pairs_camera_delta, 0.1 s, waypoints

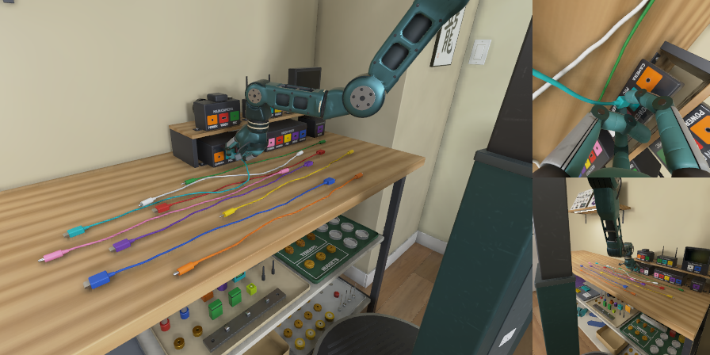R -93 -68 942, -47 40 79, -45 -88 18, 24, tips 0 29 106, 13 8 152, -15 8 152. Base. Camera 370, 1 -91 -42

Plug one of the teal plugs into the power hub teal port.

position x=-2 y=-1 z=+2 rotation rx=-0.5 ry=-2.0 rz=-1.2 grip=-14 thumb thumb_x=+0 thumb_y=+0 thumb_z=-1 index index_x=-17 index_y=-10 index_z=-11 middle middle_x=+17 middle_y=-10 middle_z=-10 | base forward=+0 left=+0 turn_left=+0.0
